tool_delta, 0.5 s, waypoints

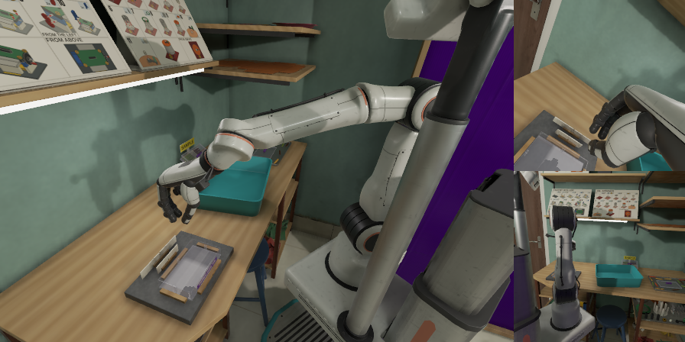R -193 447 524, -9 100 3, -94 -10 34, 10, tips 22 51 177, 34 82 178, 9 82 178, -14 57 94, -30 56 84. Base. Camera 652, 2 49 87, 100 -4 0

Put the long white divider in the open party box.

R500498571500500500500t500500500i500500500m500500499r500500501l500500500 B500500500
